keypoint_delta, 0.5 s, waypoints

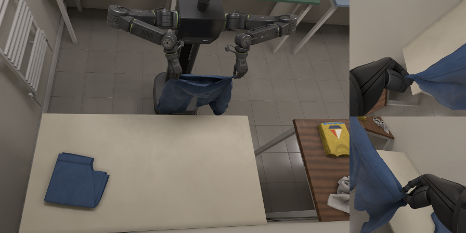R 140 1086 732, 0 100 0, 45 0 -89, 0, tips 13 42 101, 25 46 105, 3 48 105, -11 42 102, -24 43 92. L 479 1086 760, -1 100 0, -22 0 97, 0, tips 16 -41 101, 14 -53 106, 4 -42 103, -10 -42 102, -23 -44 92. Base. Camera 1445, 11 91 41, 99 -12 0

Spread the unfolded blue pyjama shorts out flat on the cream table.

R500555500t503521486i491485493m501491496r500500500l500500500 L500555501t501480488i503522491m500505497r500499500l500499500 B500500500
